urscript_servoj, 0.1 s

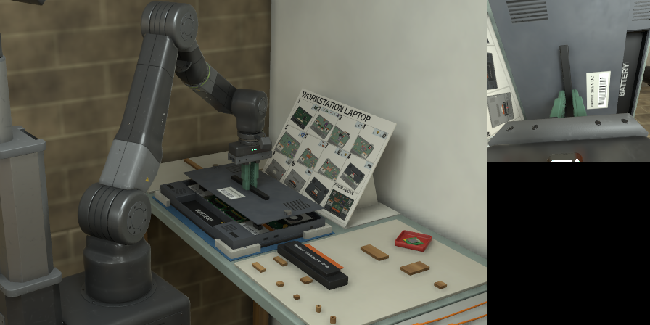R joints -25 39 84 0 57 -58, 547 153 79, 0 0 -100, -99 12 0, 13. Torso joints 480. Base. Camera -621 -1327 827, 58 74 -34, 79 -61 1
servoj([-0.4314, 0.6785, 1.4739, 0.0017, 0.9872, -1.0166])
rq_move(224)
set_torso([0.480])
set_base([0.000, 0.000, 0.0000])

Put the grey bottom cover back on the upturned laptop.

servoj([-0.4330, 0.6811, 1.4773, 0.0013, 0.9808, -1.0122])
rq_move(255)
set_base([0.000, 0.000, 0.0002])
